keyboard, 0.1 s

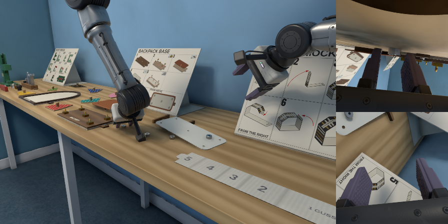R 216 101 637, -39 64 66, -33 -76 55, 70. L -157 249 764, -33 61 72, -91 0 -42, 34. Base. Camera 275, 0 27 96, 100 1 0

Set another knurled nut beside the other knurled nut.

L> d2 r16 s1
